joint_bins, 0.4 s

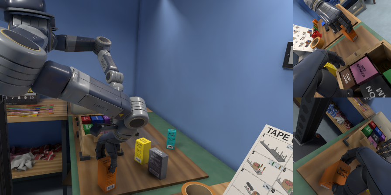R joints 86 77 -117 93 113 -72 -110, 297 -322 97, 0 0 -100, -31 95 0, 52, tips 15 14 124, 24 80 125, 6 81 125, -10 40 63, -21 39 57. L joints 11 87 -119 91 101 -24 -20, 372 -95 133, -2 -1 -100, 1 100 -1, 60, tips 15 -9 124, 24 -83 125, 6 -86 125, -10 -40 63, -21 -40 56. Torso joints 669. Base. Camera 172 -905 462, 38 90 -22, 92 -38 8

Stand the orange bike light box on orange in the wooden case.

133 149 144 147 143 116 141 96 127 129 128 128 126 128 128 126 128 128 128 125 128 129 126 141 143 137 138 136 120 134 155 128 128 128 128 128 128 128 130 128 128 128 129 128 128 129 129 128 128 128
